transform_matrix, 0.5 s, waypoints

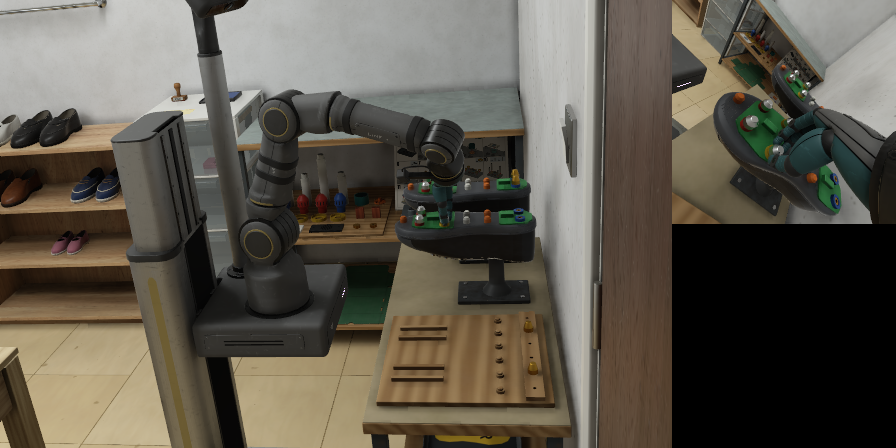R 422 2 190, 0 0 -100, 3 100 0, 12, tips 13 27 104, 20 52 105, 6 50 105. Base. Camera 515 -1448 790, -20 90 -38, 98 17 -11
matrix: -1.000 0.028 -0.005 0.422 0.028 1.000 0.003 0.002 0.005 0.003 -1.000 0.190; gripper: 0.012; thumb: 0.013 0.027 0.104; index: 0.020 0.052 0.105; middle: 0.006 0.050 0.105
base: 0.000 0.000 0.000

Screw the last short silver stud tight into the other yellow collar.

matrix: -0.433 0.902 -0.006 0.422 0.902 0.433 -0.005 0.002 -0.002 -0.008 -1.000 0.191; gripper: 0.000; thumb: 0.014 0.035 0.102; index: 0.019 0.048 0.104; middle: 0.005 0.047 0.104
